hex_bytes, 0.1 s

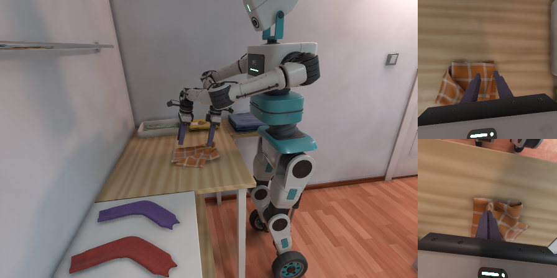R -24 495 1087, -23 97 -8, 13 -5 -99, 3. L -183 466 1079, -27 96 4, -23 -11 97, 40. Base. Camera 1322, -2 40 92, 100 6 0

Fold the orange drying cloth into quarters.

800800800800800800FFF7F276D7DC8357EA758AFF800800800
